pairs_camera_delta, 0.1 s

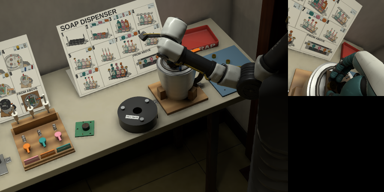R 89 -145 1774, 7 72 69, -8 -69 72, 24, tips 15 27 124, 24 67 125, 6 66 125, -10 40 66, -21 39 59. Base. Camera 2150, -7 -71 -70

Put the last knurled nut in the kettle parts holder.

position x=+0 y=+4 z=+3 grip=-3 thumb thumb_x=+0 thumb_y=+5 thumb_z=+0 index index_x=+0 index_y=-4 index_z=+0 middle middle_x=+0 middle_y=-3 middle_z=+0 ring ring_x=+0 ring_y=+0 ring_z=+0 little little_x=+0 little_y=+1 little_z=+0 | base forward=+0 left=+0 turn_left=+0.0
